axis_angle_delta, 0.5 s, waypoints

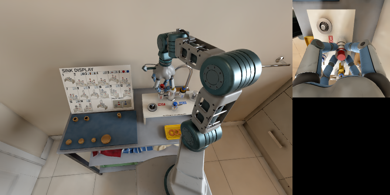R 511 24 215, 0 0 -100, 70 -71 0, 34, tips 0 -26 156, 26 0 157, 0 27 157, -27 0 157. Base. Head -5 50. Camera 17 156 723, 64 -6 -77, -9 -100 0

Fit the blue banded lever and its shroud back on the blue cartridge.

position: 0.0 0.0 0.0; rotation: -0.54 0.84 -0.07 0.3; gripper: 5.6; thumb: 0.0 -1.2 0.1; index: 1.1 0.0 0.0; middle: 0.0 1.1 0.0; ring: -1.0 0.0 0.0
base: 0.0 0.0 0.0
head: 0.3 -0.3
